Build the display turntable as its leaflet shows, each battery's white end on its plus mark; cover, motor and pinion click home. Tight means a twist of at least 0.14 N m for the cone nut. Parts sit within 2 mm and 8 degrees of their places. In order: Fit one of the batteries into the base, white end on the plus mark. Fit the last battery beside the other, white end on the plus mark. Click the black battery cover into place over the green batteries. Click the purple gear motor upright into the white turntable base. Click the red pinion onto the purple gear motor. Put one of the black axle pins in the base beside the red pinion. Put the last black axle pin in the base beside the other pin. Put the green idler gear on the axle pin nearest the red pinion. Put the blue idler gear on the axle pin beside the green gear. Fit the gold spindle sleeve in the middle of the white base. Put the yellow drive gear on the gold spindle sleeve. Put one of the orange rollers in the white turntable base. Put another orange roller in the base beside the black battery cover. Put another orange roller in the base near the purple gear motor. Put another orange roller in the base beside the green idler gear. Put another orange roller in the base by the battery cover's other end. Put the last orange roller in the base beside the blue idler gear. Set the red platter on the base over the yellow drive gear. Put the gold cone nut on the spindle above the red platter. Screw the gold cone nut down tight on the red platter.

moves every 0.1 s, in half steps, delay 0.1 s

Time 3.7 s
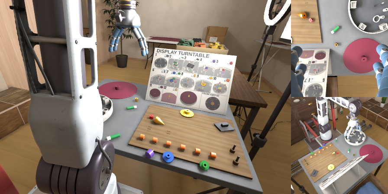C529 R483532415500600500405500530126t518426647i518574647m482574647r482426647e468470321

hold
B500504496
B500516485
B500531470
B499545457
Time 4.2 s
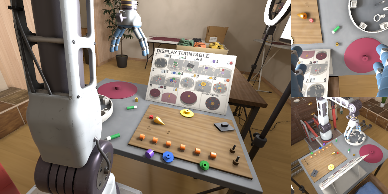C529 R484532415500600500405500533126t518426647i518574647m482574647r482426647e468470321

B497554449
B496558445
B494557446
B491550452
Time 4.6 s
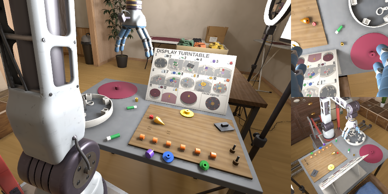C529 R489532413500600500411500545126t518426647i518574647m482574647r482426647e459470323

B491539462
B495525474
B498511489
hold
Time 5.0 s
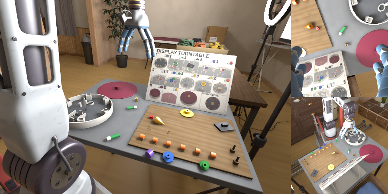C529 R492532409500600500417500555126t518426647i518574647m482574647r482426647e452470323

hold
hold
hold
hold
R493498480500506500500t500503500i500497500m500497500r500503500
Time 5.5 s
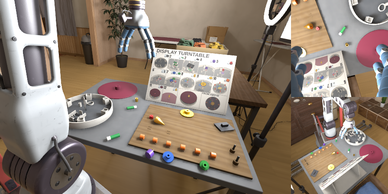C529 R492532409500600500417500555126t518426647i518574647m482574647r482426647e452470322

R486498460500510500500t500507500i500493500m500493500r500507500
R480502440500514500500t500510500i500490500m500490500r500510500
R478512432500518500500t500511500i500490500m500490500r500510500
R476516427500520500500t500509500i500490500m500490500r500510500
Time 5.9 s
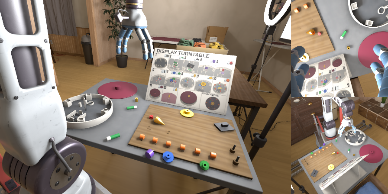C529 R489532401500600500420500560118t518433647i518567647m482567647r482433647e448469315

R476520427500520500500t500507500i500489500m500489500r500511500
R476522427500518500500t500505500i500489500m500489500r500511500
R475524429500518500500t500505500i500489500m500489500r500511500
R476528432498518499500t500506500i500489500m500489500r500511500
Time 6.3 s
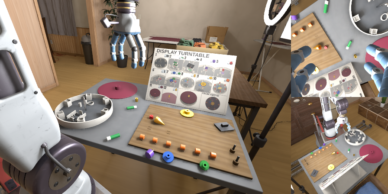C529 R484536386500600501430500571095t518443647i518554647m482554647r482446647e441470300

R478532432498518499500t500507500i500489500m500489500r500511500
R478536434499518502500t500508500i500489500m500489500r500511500
R479540437499516502500t500508500i500489500m500489500r500511500
R482546440500516500500t500509500i500488500m500488500r500512500
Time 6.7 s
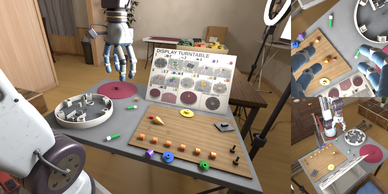C529 R479541373500600500439500579077t518450647i518543647m482543647r482457647e434472287

R482552445500514500500t500509500i500488500m500488500r500512500
R484558454500512500500t500509500i500488500m500488500r500512500
R489562465498510499500t500509500i500488500m500488500r500512500
R492556477t500510500i500494500m500494500r500506500
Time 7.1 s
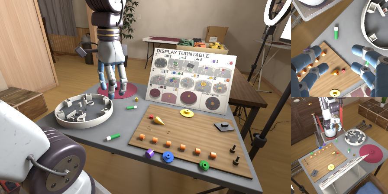C529 R475553360500600501449499586050t518462647i518528647m482528647r482472647e427476278

R496542490t500511500i500494500m500494500r500506500
R499522497t500511499
Rt500502499i500497499m500497499r500503499
Rt500510497i500484494m500484494r500516494
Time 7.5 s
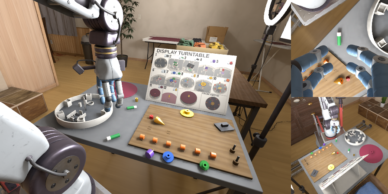C529 R474563356500600500451500587029t518475647i518520647m482520647r482480647e426476277

Rt500501501i500500499m500500499r500500499
R500500500t500503501i500503501m500503501r500497501
R500508500t500502500i500500501m500500501r500500501e498508499
R500522500t500502500i500504501m500504501r500496501e498522499
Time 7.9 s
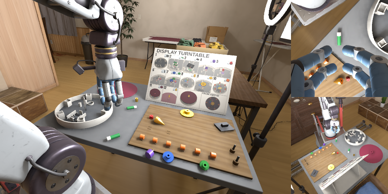C529 R474563356500600500451500587020t518479647i518515645m482515645r482485645e426476277

R500536500e498536499
R500546500i500504501m500504501r500496501e498542499
R500554500e499542502
R499554497e499540502
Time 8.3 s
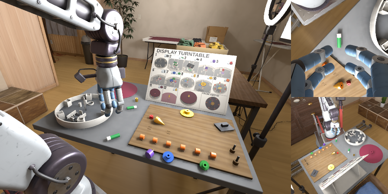C529 R474570356500600500451500587021t518481647i518518646m482518646r482482646e426483277

R499544497e498540499
R500540500e498540499
R500542500e500540500
R500540500e498540499
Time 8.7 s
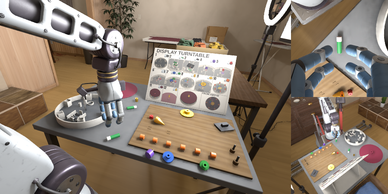C529 R474580356500600500451500587022t518481647i518519647m482519647r482481647e426491278

R500540500e498540499
R500542500e499540502
R499540502e499538502
R501530503e498538499
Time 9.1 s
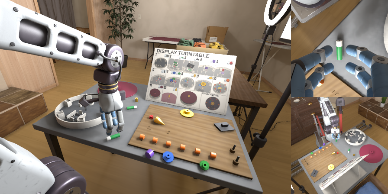C529 R474589356500600500451500587022t518481647i518519647m482519647r482481647e426500278

R501514503e498524499
R502504501
hold
hold
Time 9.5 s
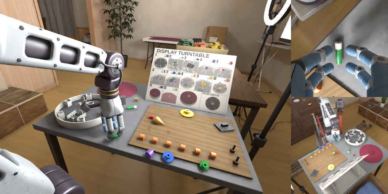C529 R474593356500600500451500587022t518481647i518519647m482519647r482481647e426505278

hold
R499512497
R497522497
R497526497
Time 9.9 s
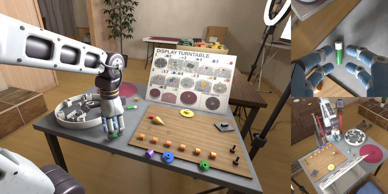C529 R474594356500600500451500587022t518481647i518519647m482519647r482481647e426505278

R498524499
R500516500
hold
hold
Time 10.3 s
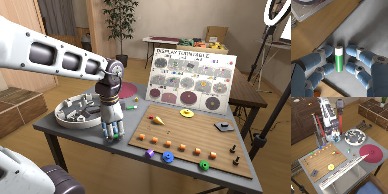C529 R473599356500600500451500587022t518481647i518519647m482519647r482481647e427504279

Rt500502500i500498500m500498500r500502500
Rt500505500i500495500m500495500r500505500
Rr500505500
Rt500505500i500495500m500495500r500505500
Rt500505500i500495500m500495500r500505500
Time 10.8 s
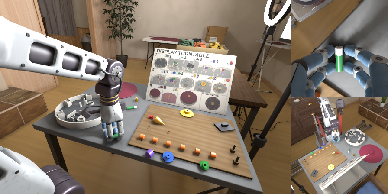C529 R473599356500600500451500587014t518485647i518515647m482515647r482485647e427505279

Rt500505500i500495500m500495500r500505500
Rt500502499i500496499m500496499r500504499
Rt500505497i500491496m500491496r500508496
R498500499i500490496r500509496
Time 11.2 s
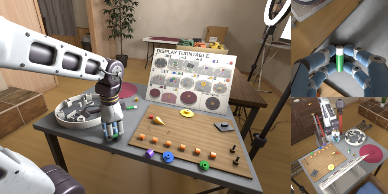C529 R473598356500600500451500587011t518487647i518514647m482514647r482487647e427505279

R491482505500506500500i500492496
R478462512500512500500i500493497
R447452528502528501500
R417454543502544501500
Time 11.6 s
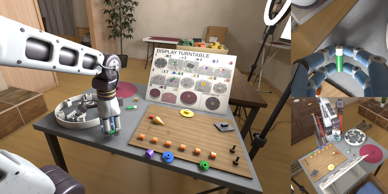C529 R471595357500600500455500589010t518487646i518513646m482513647r482487647e427505277

R398462553500554500500
R389472558500558500500
R387480559502560501500
R389488558501560503500
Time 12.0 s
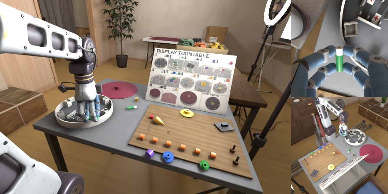C529 R451586368501600500490500599010t518487646i518513646m482513646r482487647e439504275

R397502555501556503500
R411516547501546503500
R445532527501528503500
R480540511
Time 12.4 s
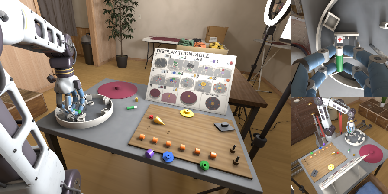C529 R428587379501600500531500595010t518487646i518513646m482513646r482487647e446501288

R499526502
R502510501
hold
hold
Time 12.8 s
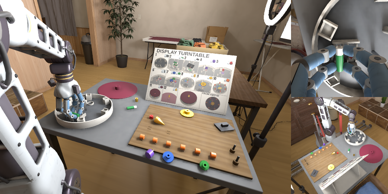C529 R427592380501600500533500594010t518487646i518513646m482513646r482487647e446501291

hold
R498504499
R499508497501498498500
R499510497
R500508500
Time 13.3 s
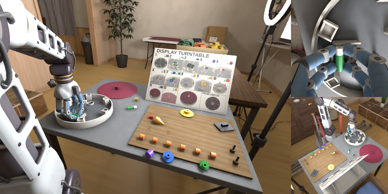C529 R427593380501600500533499595010t518487646i518513646m482513646r482487647e446501291

R500510500
R500510500
R500508500
hold
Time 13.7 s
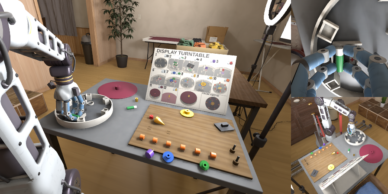C529 R427594380501600500533499595010t518487646i518513646m482513646r482487647e446501292

hold
Rt500503499i500497499m500496499r500504498
R500504500t500500501i500499500m500499500r500501500
Rt500499500i500501500m500501500r500499500
hold
Rt500499499i500501500m500501500r500499500
R500500500t500499500i500501500m500501500r500499500
R500492500t500497500i500503500m500503500r500497500
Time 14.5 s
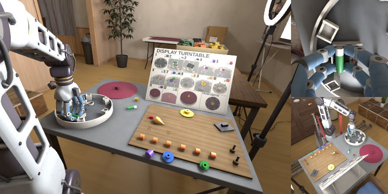C529 R427595380501600500533499595013t518486646i518515646m482515647r482485647e446501292

R500484500499500502500i500503500r500498500
R500480500r500498500
R500482500499502502500i500501500
R500488500r500499500
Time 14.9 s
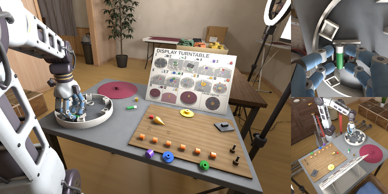C529 R427591380500600500533500595018t518483646i518518646m482517647r482483647e446501291

hold
Rt500499500
hold
Rt500501500i500499500m500498500r500503499
Rt500504500i500496500m500495500r500506499
Rr500505500
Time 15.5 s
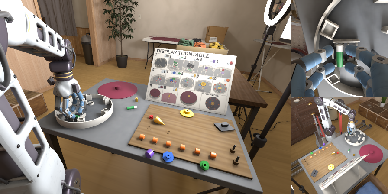C529 R427590380500600500533500594019t518482646i518518646m482517647r482483647e446501290

Rt500504500i500496500m500495500r500504500
Rt500504500i500496500m500495500r500504500
Rt500504500i500496500m500495500r500505500
Rt500504500i500496500m500495500r500505500
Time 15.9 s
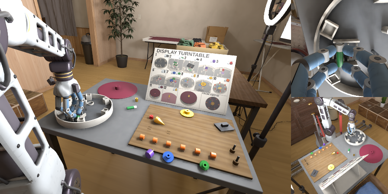C529 R427590380500600500533500594008t518488646i518513646m482511647r482489646e446501290

Rt500504500i500496500m500495500r500505500
Rt500504500i500496500m500495500r500505500
Rt500504500i500496500
R500502500t500504500i500496500
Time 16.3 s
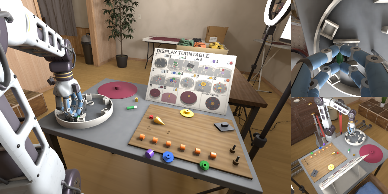C529 R427590380500600500533500594000t518493646i518508646m482507647r482493647e446501290

R500506500t500502499i500497499m500494498r500505498
R500510500t500506497i500491496m500489495r500511495
R500514500t500504498i500494497m500491496r500508496
R498518499i500495498r500508497
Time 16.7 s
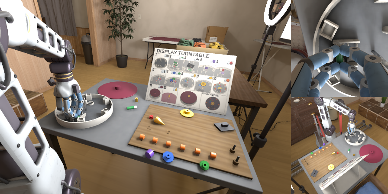C529 R427591380500600500533500594000t518495646i518507646m482506648r482494647e446501291

R498520499t500506498i500492497m500488495r500511496
R500520500
R500516500r500512495
hold
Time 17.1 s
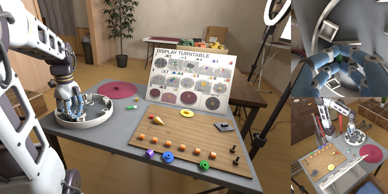C529 R427593380500600500533500594000t518495647i518507646m482506647r482493647e446501291

R500514500502500501500
hold
hold
R500492500t500505497r500511495
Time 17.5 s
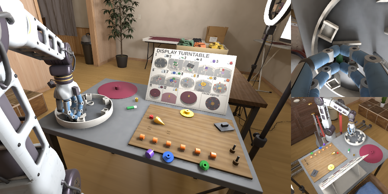C529 R427593380501600501533499594000t518495647i518507647m482506647r482493647e446501291

R504470502t500501499i500496498m500494497r500506497
R518444508500494500500t500492500i500505500m500505499r500495499
R538434518500486500500t500487500i500511500m500512499r500488499
R567452532500478500500t500488500i500512500m500513500r500488500
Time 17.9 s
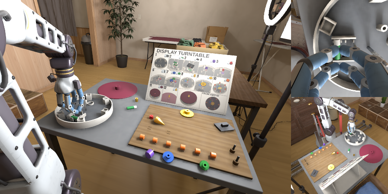C529 R429585381500600500530499595001t518491646i518508646m482507647r482492646e446501290

R593478543500470500500
R605496550498466499500
R607502551499464497500
R607510551501464498500
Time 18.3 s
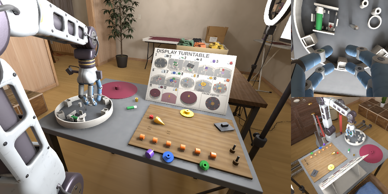C529 R449581390499600500509500600021t518481646i518519646m482519647r482482647e442500295

R605514550501464498500
R604520552501466498500
R602524551501466498500
R594532545501468498500
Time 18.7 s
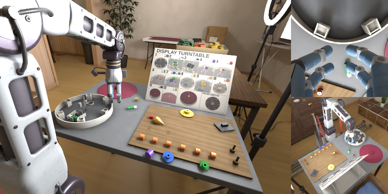C529 R471584401499600500483499599022t518481646i518519646m482519647r482481647e444500310

R581540540501472498500
R556542528501482498500
R529536514501490498500
R510520506
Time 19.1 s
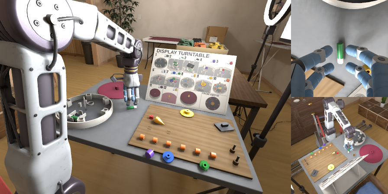C529 R486592408499600500467499594022t518481646i518519646m482519647r482481647e450502323

hold
R500500500
hold
R498502499
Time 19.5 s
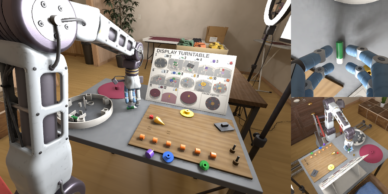C529 R487593408500600501465499594022t518481646i518519646m482519647r482481647e451502325

R498512499
R498522499498502499500
R497526501
R497524501
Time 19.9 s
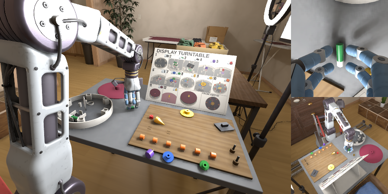C529 R487596408500600500466500594022t518481646i518519646m482519647r482481647e451502325

R500514500
hold
R500500500
hold
Rt500501500i500499500m500498500r500502500
Rt500505500i500496500m500494500r500505500
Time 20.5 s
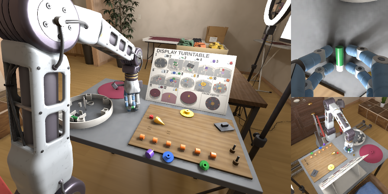C529 R487599408500600500466500594022t518481646i518519646m482519647r482481647e452502326

hold
Rt500505500i500496500m500494500r500505500
Rt500505500i500496500m500494500r500505500
Rt500505500i500496500m500499499r500502500
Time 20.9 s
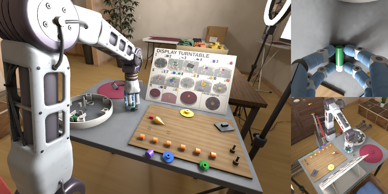C529 R487599408500600500466500594014t518486646i518515646m482514647r482486647e452502326

Rt500501500i500499500m500497499
Rt500503498i500494498m500492497r500507497
R500498500t500505497i500491496m500488496r500510496
R498480499m500489496
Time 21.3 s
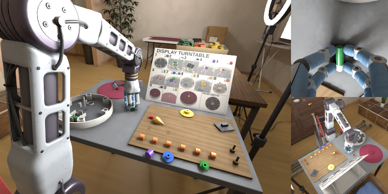C529 R487599408500600500466500594011t518488647i518514647m482513647r482487647e452502326

R489456495500504500500m500490496
R465434485500512500500i500493497
R440426477500520500500
R418430468500528500500
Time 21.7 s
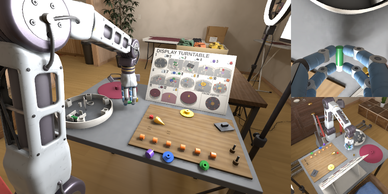C529 R482588406500600500472500596010t518488646i518513646m482512647r482487647e449502322

R403444462500534500500
R394460458500536500500
R390472458499538502500
R388482458499538502500
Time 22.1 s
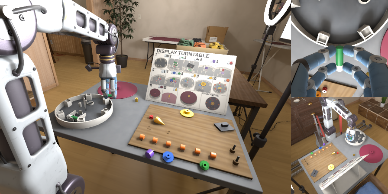C529 R461577398501600500496500600010t518488646i518513646m482512647r482487647e443500307

R388490456499538502500
R388506456500540500500
R395524461500538500500
R426554474499526502500
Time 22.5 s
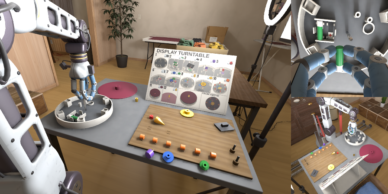C529 R437577389502600500525500597010t518488646i518513646m482512647r482487647e443500296

R460578486501512503500
R484574496
R496550498499502502500
R500524500
